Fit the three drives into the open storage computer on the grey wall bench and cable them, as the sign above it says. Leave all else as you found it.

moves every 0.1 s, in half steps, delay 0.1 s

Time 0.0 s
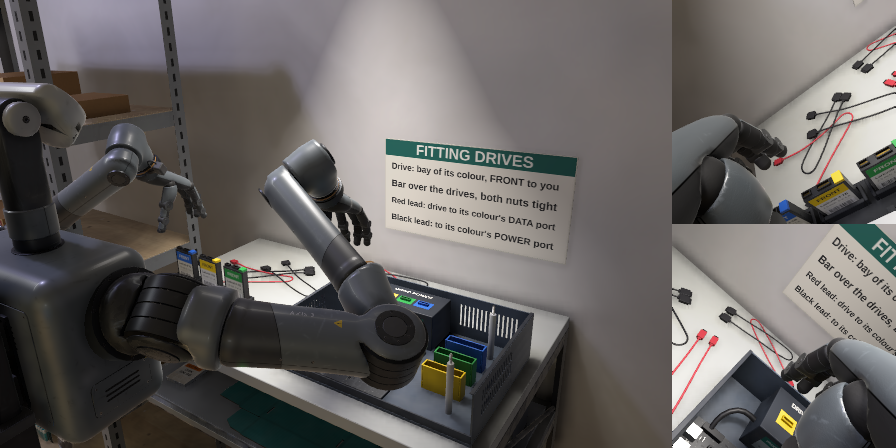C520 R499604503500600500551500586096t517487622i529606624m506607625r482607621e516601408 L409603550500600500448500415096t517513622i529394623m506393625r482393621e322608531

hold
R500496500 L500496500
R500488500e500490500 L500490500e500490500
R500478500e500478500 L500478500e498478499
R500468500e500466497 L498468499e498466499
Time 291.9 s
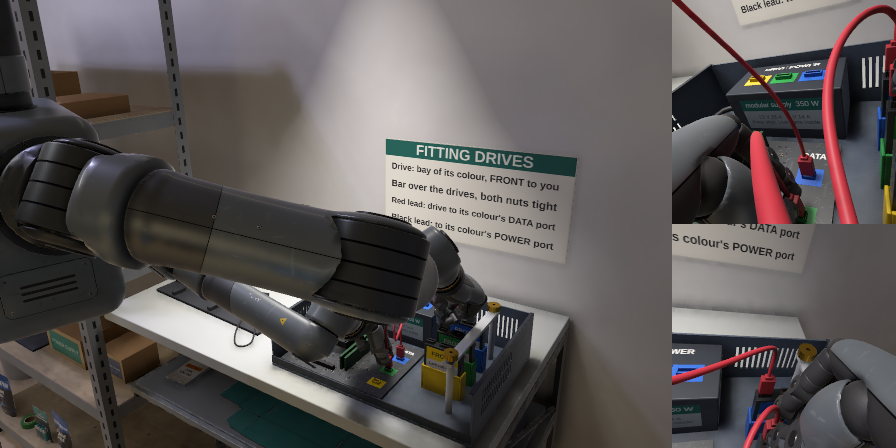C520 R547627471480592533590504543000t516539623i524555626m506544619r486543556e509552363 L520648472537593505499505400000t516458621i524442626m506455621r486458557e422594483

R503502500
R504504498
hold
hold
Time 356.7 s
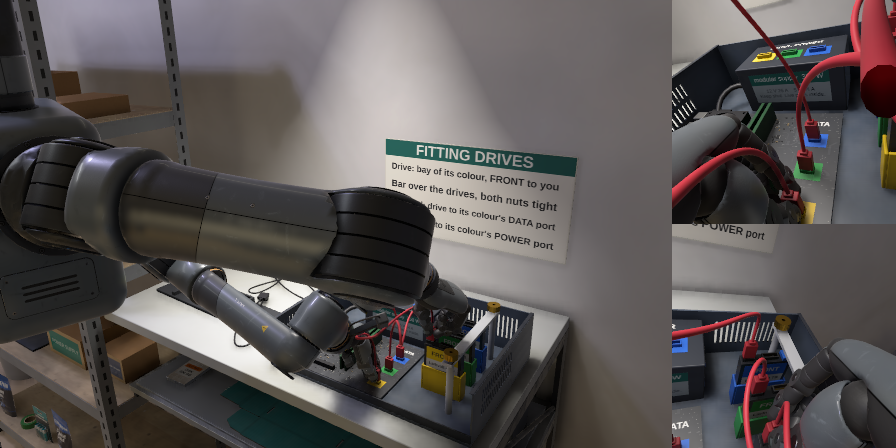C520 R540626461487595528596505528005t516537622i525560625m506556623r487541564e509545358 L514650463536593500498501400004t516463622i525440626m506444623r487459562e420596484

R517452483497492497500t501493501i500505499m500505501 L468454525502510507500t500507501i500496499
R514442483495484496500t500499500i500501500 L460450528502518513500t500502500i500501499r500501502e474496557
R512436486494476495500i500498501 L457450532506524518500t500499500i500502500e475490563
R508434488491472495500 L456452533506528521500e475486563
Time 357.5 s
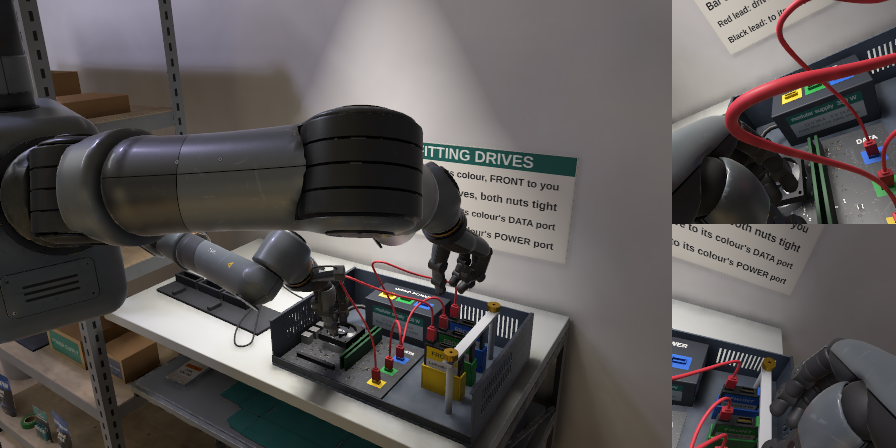C520 R545601455487598515583502556019t517529624i525565625m506565625r487540567e506527351 L496630476514599499466504406020t517472624i525435624m506435624r487460567e409593506

R504446493491474495500 L457454532506530521500
R502460494493480496500 L460456531506528521500e478468547
R503480497 L465462528506524518500
R500494500 L475472520504518514500
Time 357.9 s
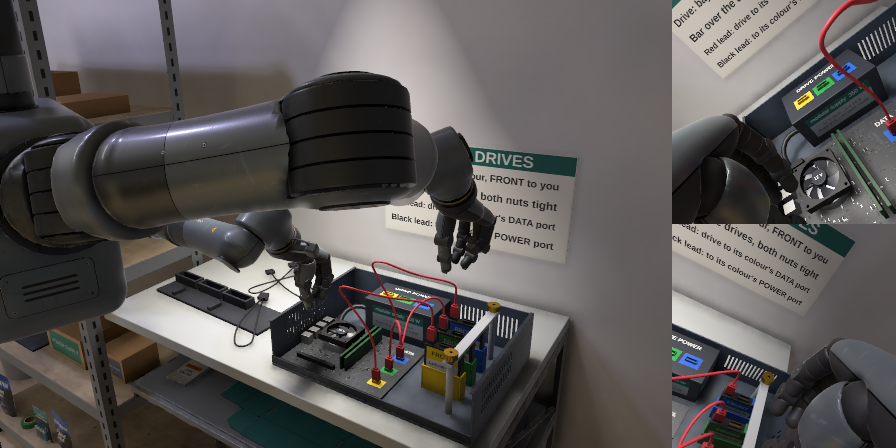C520 R546591453489599508572502569019t517529624i525565625m506565625r487540567e504520349 L487620484499600503446502416020t517472624i525435624m506435624r487460567e404587517

L487486509502510507500
hold
hold
hold
hold
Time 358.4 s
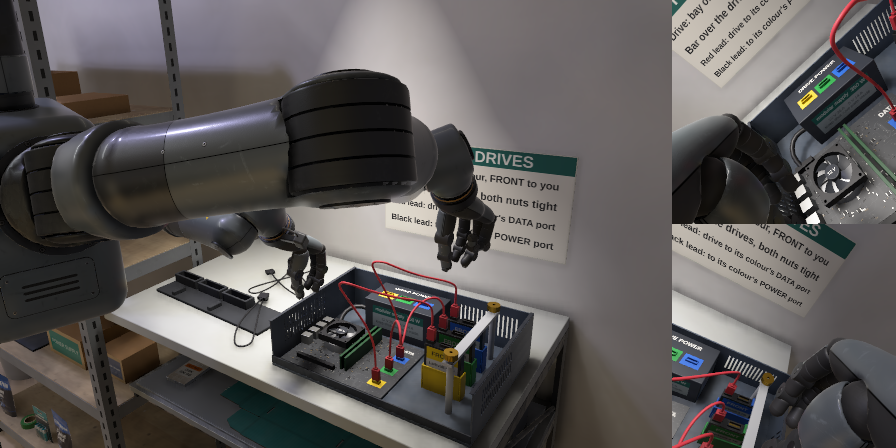C520 R546590453489599508572503569019t517529624i525565625m506565625r487540567e504520349 L484617486495600504441500420020t517472624i525435624m506435624r487460567e402584521

hold
hold
Le498512490
Le489540467
Le480560446
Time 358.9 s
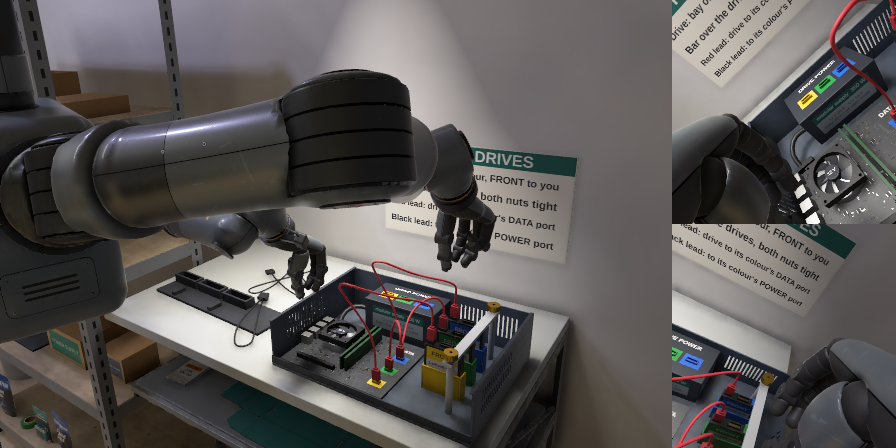C520 R546590453489599508572503569019t517529624i525565625m506565625r487540567e504520349 L484617486495600504441500419020t517472624i525435624m506435624r487460567e402585520

Le479566432
L498502499e481560428
Le483554422
Le484548418
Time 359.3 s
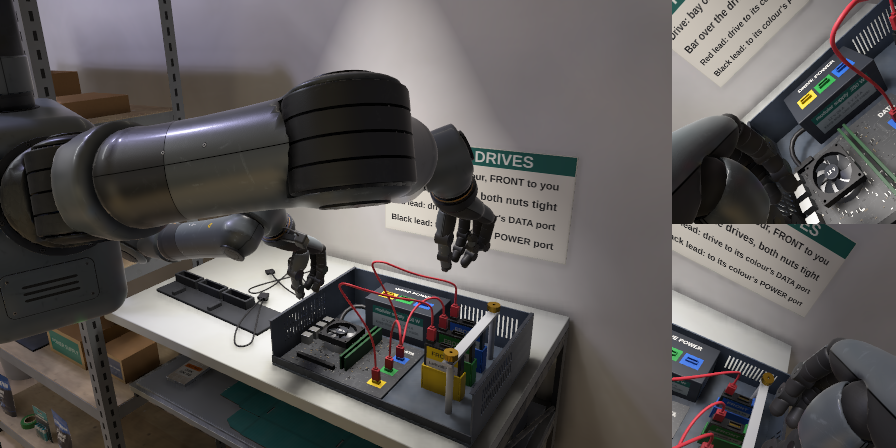C520 R546590453489599508572503569019t517529624i525565625m506565625r487540567e504520349 L484617486495600504441500419020t517472624i525435624m506435624r487460567e397598507

L500502500502500501500e489536430
Le494516464
R500500500 L500500500500500500500
hold
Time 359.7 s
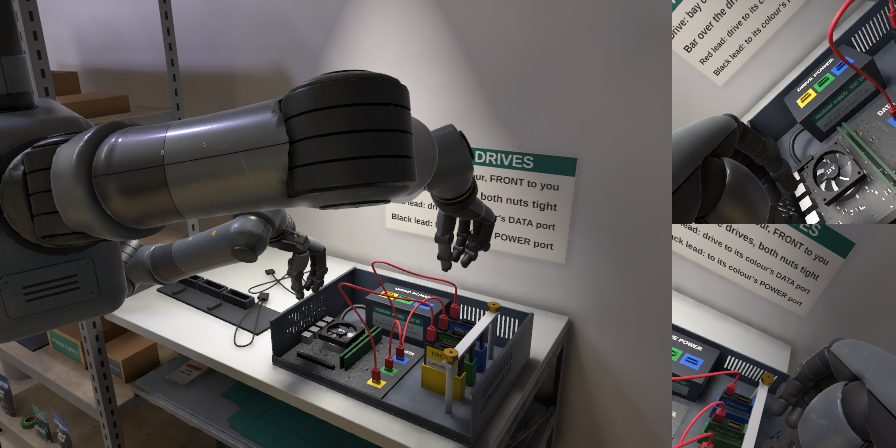C520 R546590453489599508572503569019t517529624i525565625m506565625r487540567e504520349 L484617485494600504441500419020t517472624i525435624m506435624r487460567e395606493

hold
hold
Lt499502500i500497501m500502499
Lt499512502i501485503m500511491
Lt500527501i503471502m500521474
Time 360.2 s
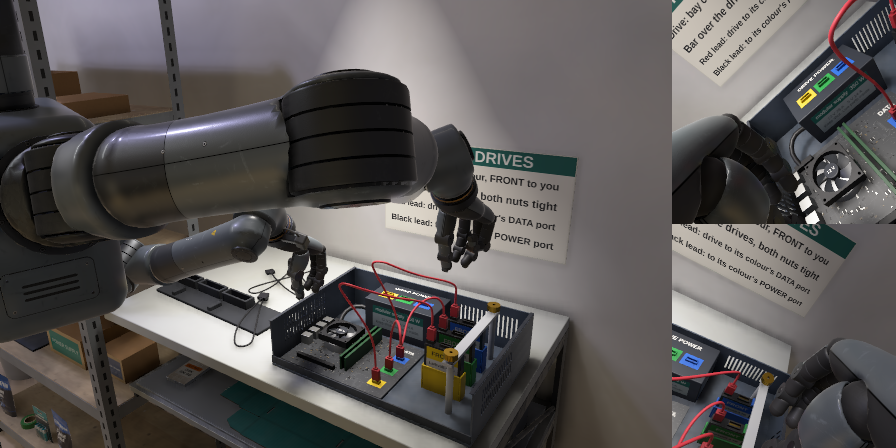C520 R546590453489599508572503569019t517529624i525565625m506565625r487540567e504520349 L484617486494600504441500419020t517472624i525435625m506435624r487460567e395606493

Lt500536498i503466498m500517463
Lt501530496i503474496m500510465
Lm500502477
Lm500500489
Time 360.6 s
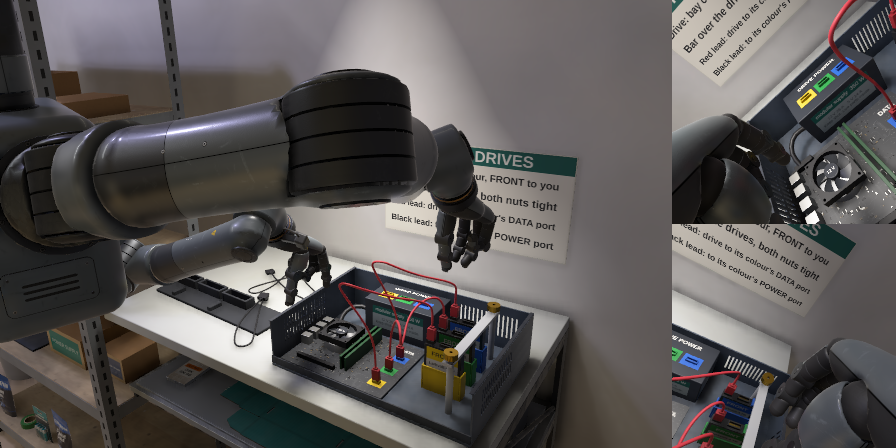C520 R546590453489599508572503569019t517529624i525565625m506565625r487540567e504520349 L484617486494600504441500419061t517505624i528400625m506456587r487460567e395606493

Lm500500495
hold
hold
L474492509500494500500t499490502i499507501m500500499
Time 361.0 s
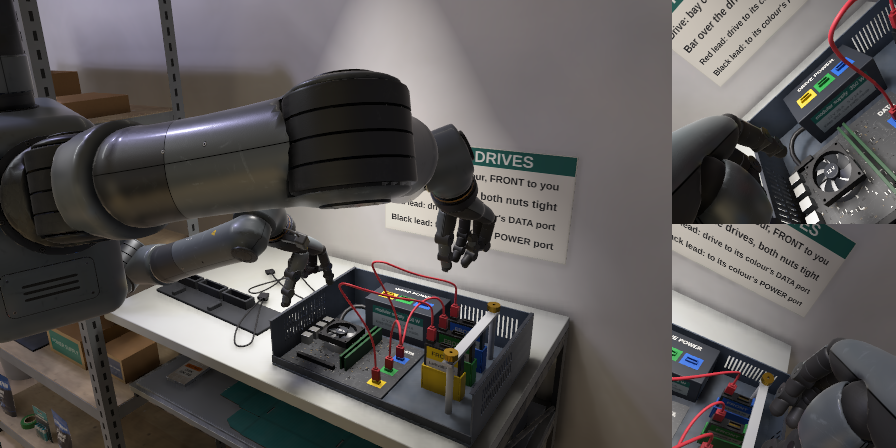C520 R546590453489599508572503569019t517529624i525565625m506565625r487540567e504520349 L484617486494600504441500419070t517512622i529395624m506456576r487460567e395606493

L449486519500488497500t500485502i499513502
L432486526498484496500t500483497i499515499
L424492530498482496500t500486492i499513495
L421502530498482499500t500487486i499511489
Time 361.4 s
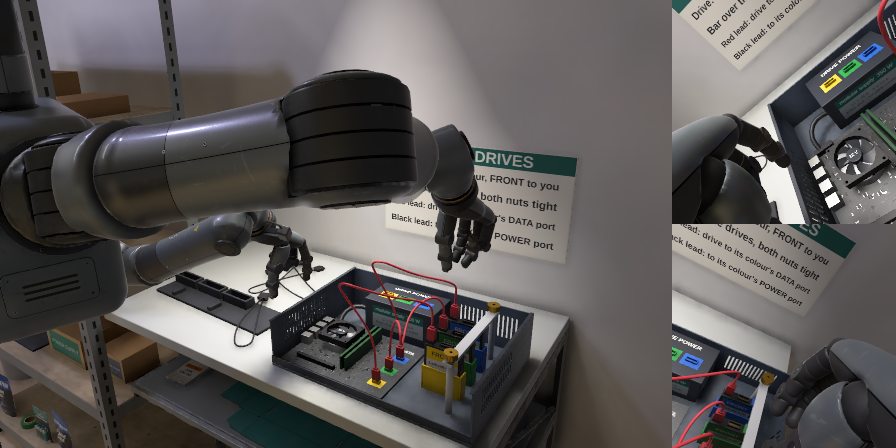C520 R546590453489599508572503569019t517529624i525565625m506565625r487540567e504520349 L473615490496600503448500414047t517496622i528410624m506456575r487460567e387607494

L423516528498482499500t500489488i499512486
L428530528498484499500t500490492i499510489e416500502
L432540526500484497500t500490496i499510494
L438552523500484497500t500490499i499509499
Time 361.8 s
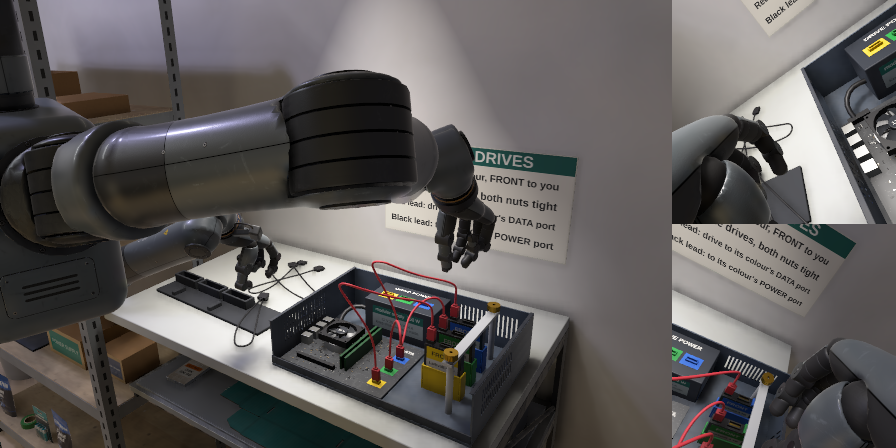C520 R546591453489599508572503569019t517529624i525565625m506565625r487540567e504520349 L457619496498600501460500408025t517482608i527425610m506456575r487460567e370608493

L445560521498486499500t500489500i499512500
L452566519500490500500t500492500i499510500
L460570516501490498500i499505500e437482493
L470572511t500501500
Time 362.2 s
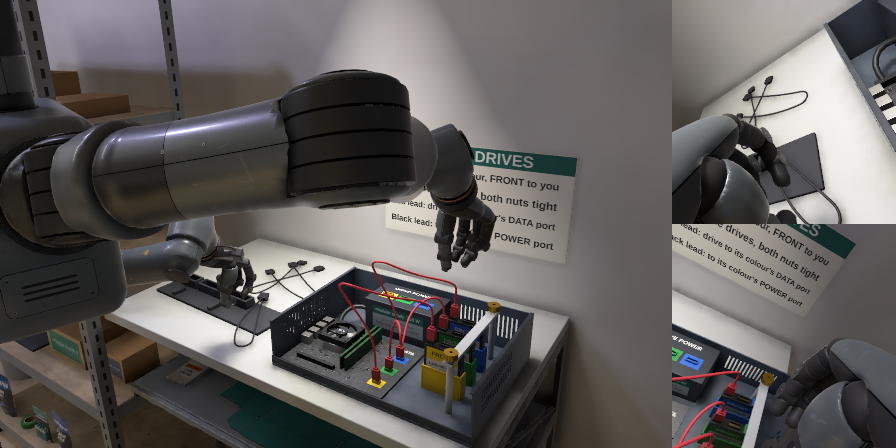C520 R546590453489599508572503569019t517529624i525565625m506565625r487540567e504520349 L445634501500600500470500405007t517470608i525438609m506456575r487460567e350605491

L479572509500496500500t501501498i500507497m500500499r500500499
L488560505500496500500t500503500i500501500m500499500r500499500
L495546503t500497500m500500501r500500501
L500526500t501492497i500506497m500500499r500500499
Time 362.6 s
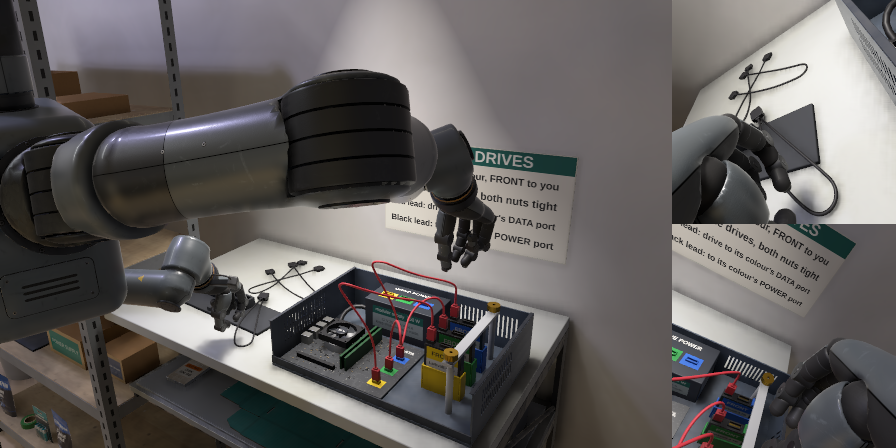C520 R546590453489599508572503569019t517529624i525565625m506565625r487540567e504520349 L442646502500600500472500404007t517472607i525441608m506456574r487459566e345603489

Lt500499500i500499500m500501500r500501500
Lt500498499i500502499m500500499r500500499
Lt499502502i500495502m500500501r500500501
L500502500498498499500
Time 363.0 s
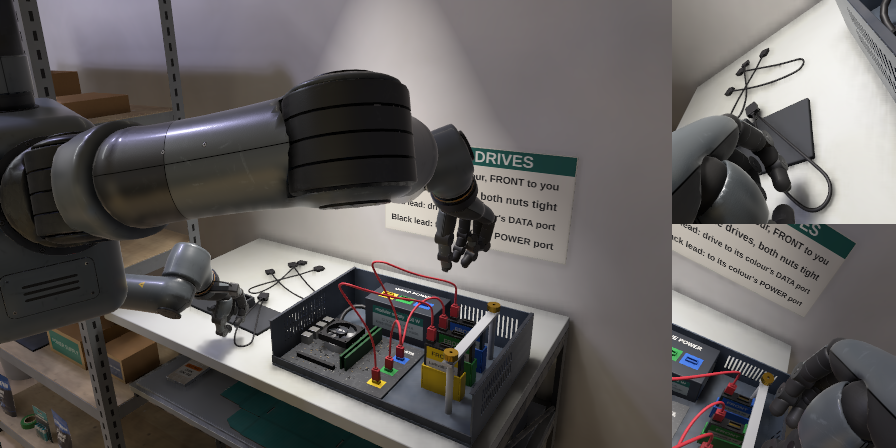C520 R546590453489599508572503569019t517529624i525565625m506565625r487540567e504520349 L442649502500600500472500404002t518468606i525442608m506456574r487460566e345603489

L504516498498484499500
L507534498498470499500
L511542499500466497500e534520473
L510544498500470497500e531516479
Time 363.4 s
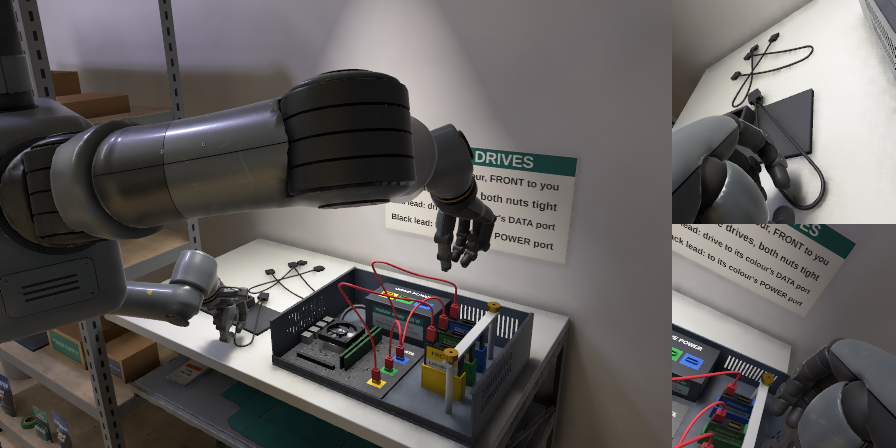C520 R546590453489599508572503569019t517529624i525565625m506565625r487540567e504520349 L443654502501600499486499401004t517468608i525439609m506456575r487460567e348606485

L506538500500482497500
L503530500
L500518500500498500500
hold
